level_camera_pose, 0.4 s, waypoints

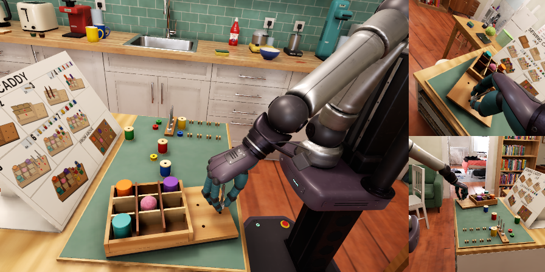R 78 400 379, -2 100 -1, -95 -2 -31, 7, tips 15 35 124, 24 57 125, 6 57 125, -10 42 56, -22 42 51. Base. Camera 1310, 5 52 85, 100 -10 0
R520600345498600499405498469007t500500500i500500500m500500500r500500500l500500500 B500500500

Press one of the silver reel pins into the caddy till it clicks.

R519601345498600498405497469000t500511497i498493498m500495498r500501500l501499500
